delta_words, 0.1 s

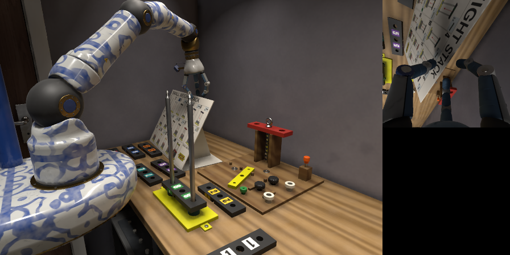R 22 157 1066, 12 99 5, 89 -13 44, 45, tips 0 -31 147, 27 15 147, -26 15 147. Base. Camera 431, -1 28 96, 100 3 0

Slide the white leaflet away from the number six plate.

R left 7 down 13 near 3 tipaway 0 open 1i500501500m500500500
